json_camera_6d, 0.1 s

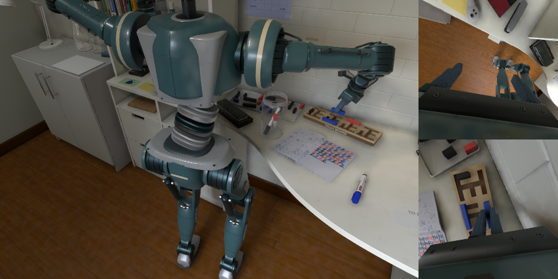R 574 -137 1222, -18 59 79, 72 -47 51, 10. L -247 -427 1185, 5 78 63, 92 20 -33, 110. Base. Camera 756, -5 -78 -63
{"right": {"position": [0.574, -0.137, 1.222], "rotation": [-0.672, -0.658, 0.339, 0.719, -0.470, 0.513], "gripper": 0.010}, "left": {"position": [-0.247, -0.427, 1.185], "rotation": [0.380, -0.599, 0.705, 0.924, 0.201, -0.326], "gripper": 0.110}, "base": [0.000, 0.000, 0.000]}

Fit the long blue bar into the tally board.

{"right": {"position": [0.574, -0.134, 1.225], "rotation": [-0.672, -0.659, 0.339, 0.719, -0.469, 0.513], "gripper": 0.000}, "left": {"position": [-0.247, -0.427, 1.185], "rotation": [0.380, -0.599, 0.705, 0.924, 0.201, -0.326], "gripper": 0.110}, "base": [0.000, 0.000, 0.000]}
